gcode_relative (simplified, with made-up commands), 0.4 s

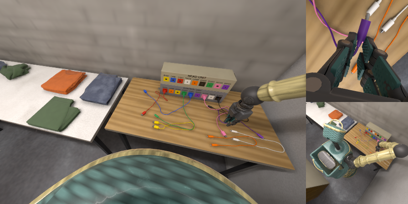R 591 -322 120, 4 -9 -100, -89 -45 0, 13. Base. Camera 124 21 702, 62 19 -76, 30 -96 0

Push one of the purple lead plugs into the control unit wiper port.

G91 G1 X29.2 Y97.6 Z3.5 A-0.1 B-0.4 C29.7 S0.0
